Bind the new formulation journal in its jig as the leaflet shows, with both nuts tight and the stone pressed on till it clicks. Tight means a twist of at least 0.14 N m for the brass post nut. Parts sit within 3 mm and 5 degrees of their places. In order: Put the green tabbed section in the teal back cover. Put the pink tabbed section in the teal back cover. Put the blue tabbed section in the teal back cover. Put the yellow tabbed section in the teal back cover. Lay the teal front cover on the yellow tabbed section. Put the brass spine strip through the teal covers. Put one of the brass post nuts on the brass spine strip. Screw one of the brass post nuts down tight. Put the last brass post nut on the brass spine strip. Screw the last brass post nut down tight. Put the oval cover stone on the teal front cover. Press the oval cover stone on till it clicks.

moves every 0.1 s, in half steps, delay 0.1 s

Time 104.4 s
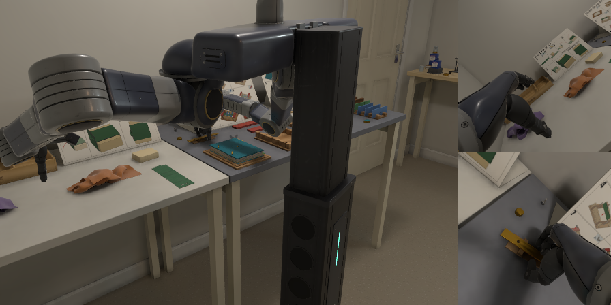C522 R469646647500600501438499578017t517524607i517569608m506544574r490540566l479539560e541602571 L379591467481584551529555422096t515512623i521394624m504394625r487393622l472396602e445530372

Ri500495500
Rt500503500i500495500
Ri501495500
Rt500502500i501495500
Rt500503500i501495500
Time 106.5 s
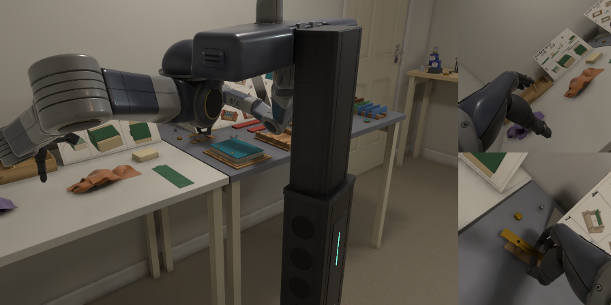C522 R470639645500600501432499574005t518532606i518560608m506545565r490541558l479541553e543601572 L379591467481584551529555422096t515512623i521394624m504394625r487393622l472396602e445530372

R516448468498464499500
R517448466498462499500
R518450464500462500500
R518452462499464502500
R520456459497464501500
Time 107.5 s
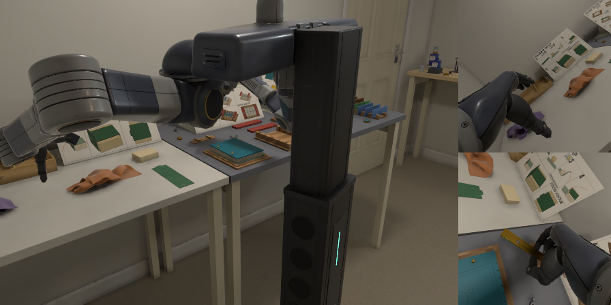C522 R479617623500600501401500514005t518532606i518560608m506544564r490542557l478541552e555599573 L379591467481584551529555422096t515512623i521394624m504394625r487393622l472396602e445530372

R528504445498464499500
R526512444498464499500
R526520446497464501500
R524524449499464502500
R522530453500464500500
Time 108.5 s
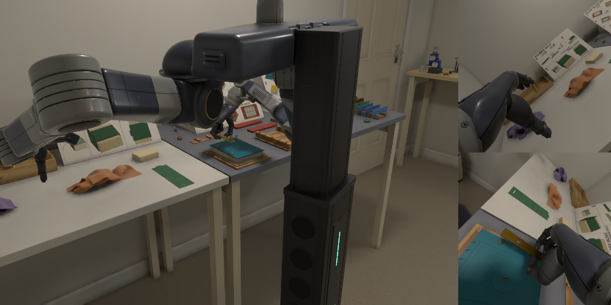C522 R492629595499600500416499446005t518532606i518560608m506544564r490542557l478541552e560608562 L379591467481584551529555422096t515512623i521394624m504394625r487393622l472396602e445530372

R512522477
R507510490
hold
hold
hold
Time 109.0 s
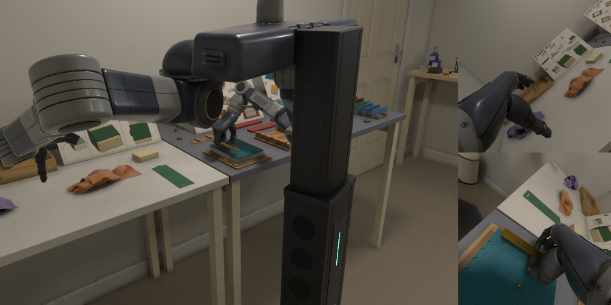C522 R494635590499600500420499440005t518532606i518560608m506544564r490542557l478541552e562610558 L379591467481584551529555422096t515512623i521394624m504394625r487393622l472396602e445530372

R503498499
hold
R499506497504498502500
R497512497506498502500
R500516496
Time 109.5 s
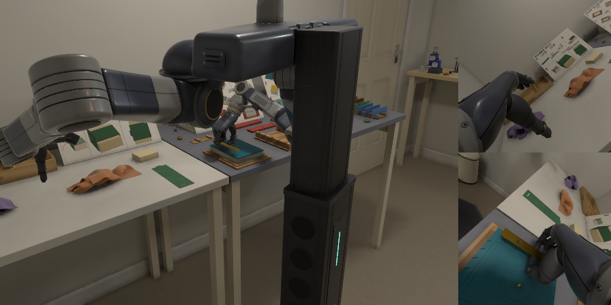C522 R494636590499600501421500439005t518532606i518560608m506544564r490542557l478541552e562610558 L379591467481584551529555422096t515512623i521394624m504394625r487393622l472396602e445530372

R501516498
R503510499
R503502499
hold
hold
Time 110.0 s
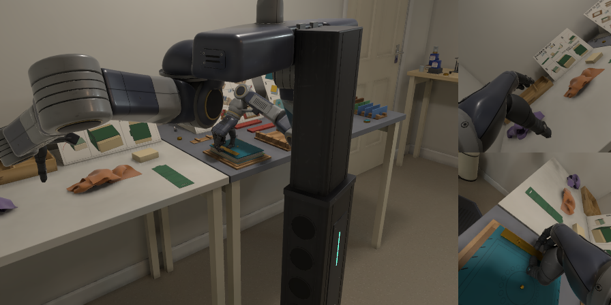C522 R493639590499600502421500439005t518532606i518560608m506544564r490542557l478541552e562612556 L379591467481584551529555422096t515512623i521394624m504394625r487393622l472396602e445530372

Rt500501500i500497499
Rt500501500i500499500
Rt500498500i500502500
Rt500497501i500503500
Rt500496500i500504500
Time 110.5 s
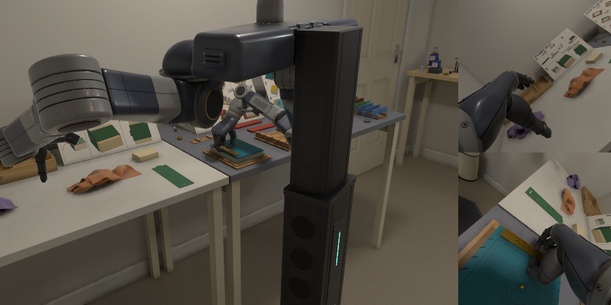C522 R493639590499600502421500439007t518531607i518561608m506544564r490542557l478541552e562612556 L379591467481584551529555422096t515512623i521394624m504394625r487393622l472396602e445530372

Rt499493500i499508499m500499502r500500502l500500502
Rt499495500m500499505r500498503l500499504
Rt499497499m500499507r500499506
Rt500500499i500501500m500500506l501498505
Rm500500505r500500504
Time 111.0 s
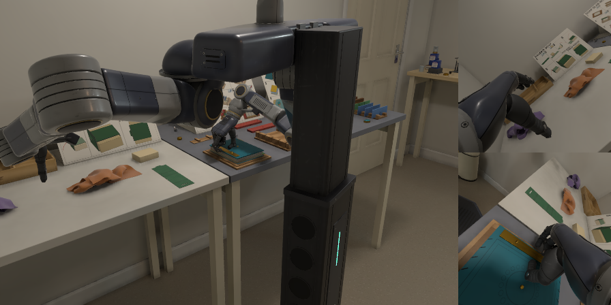C522 R493639590499600502421500439018t517524607i517570607m506543569r490540561l478540555e562612556 L379591467481584551529555422096t515512623i521394624m504394625r487393622l472396602e445530372

R503488499
R503468499r500500502l500500501
R502452501l500500501
R502448501
R501460498
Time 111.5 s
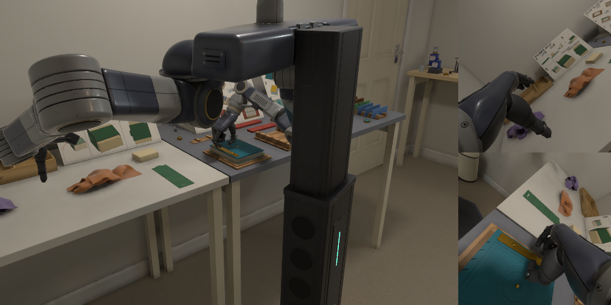C522 R493633590499600502421500439017t517524606i517570607m506543574r490540565l478539559e562610558 L379591467481584551529555422096t515512623i521394624m504394625r487393622l472396602e445530372

R501482498
hold
hold
R488488517499514502500t500498500i500502500
R471474538499530502500
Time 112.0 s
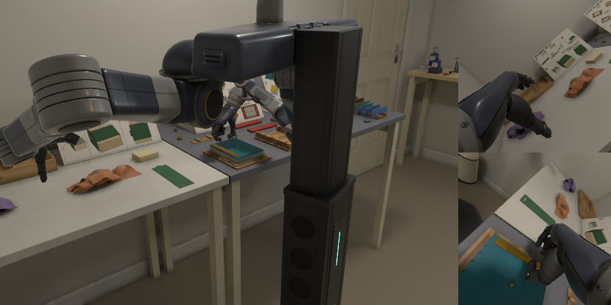C522 R493627590499600502421500439017t517524606i517570607m506543574r490540566l478539560e561609561 L379591467481584551529555422096t515512623i521394624m504394625r487393622l472396602e445530372

R456464553499542502500e486478533
R447458562501550503500e482474538
R442460569501554503500e474474535
R441468572500556504500e469476532
R438478573500556504500e466476529
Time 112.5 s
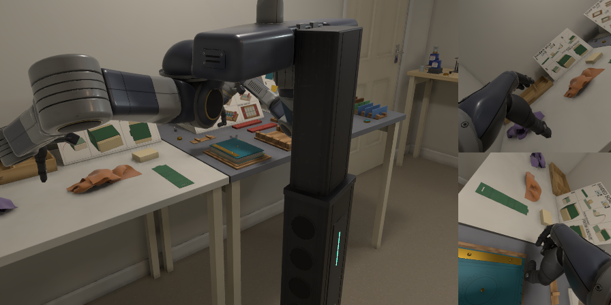C522 R481618605498600502403499475020t517522606i517571607m506543574r490540566l478539560e556603569 L379591467481584551529555422096t515512623i521394624m504394625r487393622l472396602e445530372

R437488575501556503500
R437500575501556503500
R437510575501556503500
R441524572501556503500
R442538569501556503500
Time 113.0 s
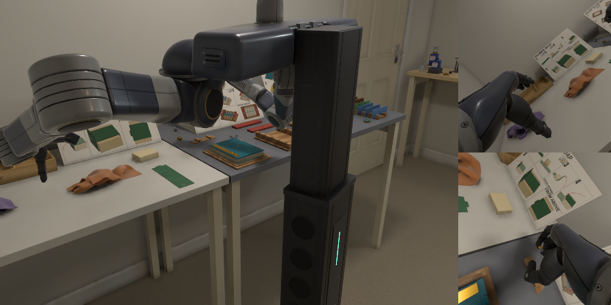C522 R463616626497600502404497528020t517522606i517571607m506543574r490540566l478539560e545596576 L379591467481584551529555422096t515512623i521394624m504394625r487393622l472396602e445530372

R446552564501554503500
R453562558503554503500
R458566552504552502500
R463562545502546501500
R472550536502528501500
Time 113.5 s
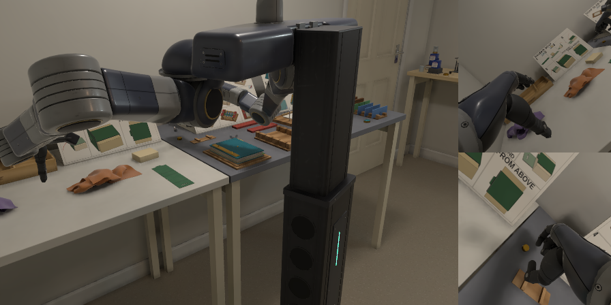C522 R448631643497600503430496571020t517522606i517571607m506543574r490540566l478539560e530593577 L379591467481584551529555422096t515512623i521394624m504394625r487393622l472396602e445530372

R481536524
R492520514
R502506505502502501500
hold
hold
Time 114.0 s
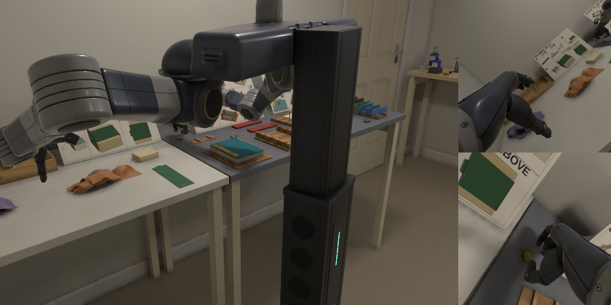C522 R443639650497600504440495580020t517522606i517571607m506543574r490540566l478539560e521589577 L379591467481584551529555422096t515512623i521394624m504394625r487393622l472396602e445530372

hold
hold
R498514499
R497528501
R499534502
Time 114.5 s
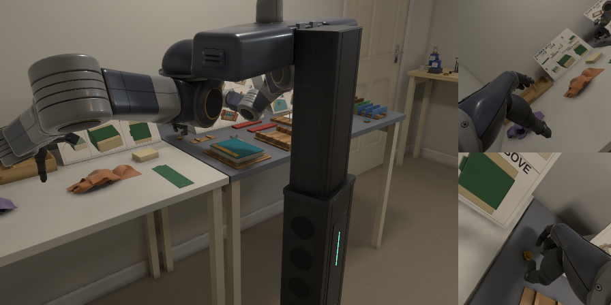C522 R442641650497600504440495580020t517522606i517571607m506543574r490540566l478539560e521589577 L379591467481584551529555422096t515512623i521394624m504394625r487393622l472396602e445530372

R500532500
R501526498
R503520499
R503510499
Ri499500500
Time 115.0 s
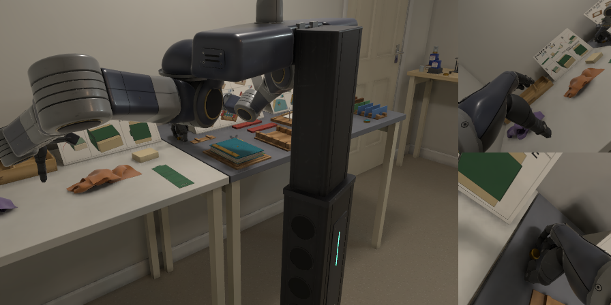C522 R442648650497600504440495580020t517523605i517571607m506543574r490540566l478539560e518589576 L379591467481584551529555422096t515512623i521394624m504394625r487393622l472396602e445530372

Rt500499501
hold
Rt500499502
R504504500
R504502500
hold
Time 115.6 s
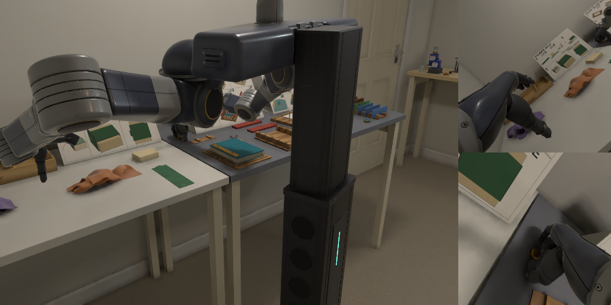C522 R442648650497600504440495580020t516523606i517571607m506543574r490540566l478539560e518589576 L379591467481584551529555422096t515512623i521394624m504394625r487393622l472396602e445530372

hold
Rt501505500i501495500
hold
Ri501495500
Ri500495500
R503502499i500495500
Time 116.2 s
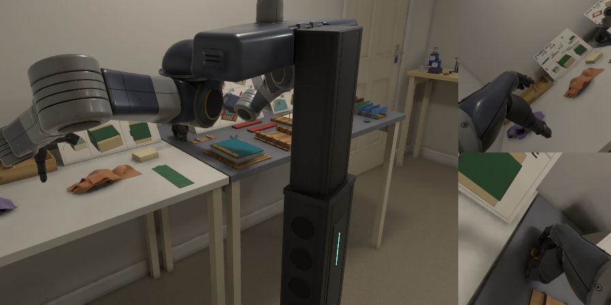C522 R442648650497600504440495580013t517527606i518566608m506543574r490540566l478539560e518589576 L379591467481584551529555422096t515512623i521394624m504394625r487393622l472396602e445530372

Rt500501500i500495500
Rt500503500i500495500
Rt500504500i500498500
Rt500501500i500499499
Rt501502499i501497498m500500497r500500498l501500498
R503498499r500500497
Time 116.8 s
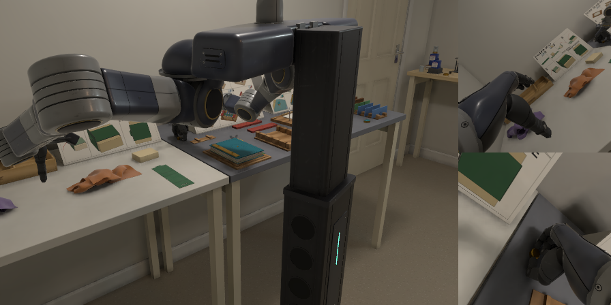C522 R442648650497600504440495580009t517529606i518562608m506543574r490540566l478539560e518589576 L379591467481584551529555422096t515512623i521394624m504394625r487393622l472396602e445530372

R503490499t501503499i501495498m500500497l501500497
R503482499m500500497r500500497l501500497
R503476499m500500497r500500497e508494508
R506468496500488500500t499502499m500500497l500500498
R510460491500470500500m500500497r500500497l500500498
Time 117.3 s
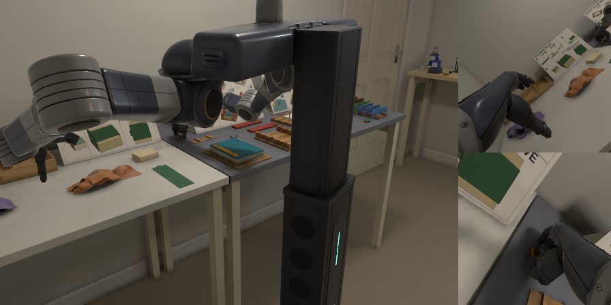C522 R442645650497600504440495580007t518530606i518562608m506543569r490540561l479539556e519589576 L379591467481584551529555422096t515512623i521394624m504394625r487393622l472396602e445530372

R515456485500454500500
R523454477500444500500
R527454472500438500500m500501498r500501499l500501499
R529456469499436502500
R529458467497434501500
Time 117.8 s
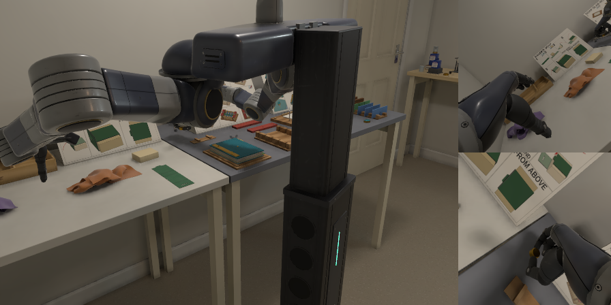C522 R446633645496600503412495547007t518530606i518562608m506544566r490540559l479539554e527590579 L379591467481584551529555422096t515512623i521394624m504394625r487393622l472396602e445530372

R531458468498434499500r500501499l500501499
R532460466498436499500
R532460466498436499500
R533462464498436499500
R534464462498436499500
